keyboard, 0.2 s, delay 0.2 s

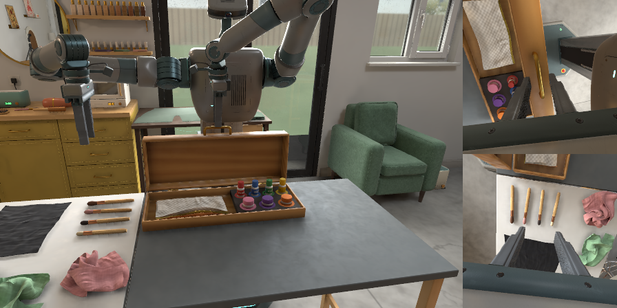R -437 292 895, 0 100 1, 17 1 -99, 58. L -50 300 1129, -2 99 14, -17 -14 98, 36. Base. Camera 600, 0 36 93, 100 -1 0

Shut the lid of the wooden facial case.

L> f7 w1
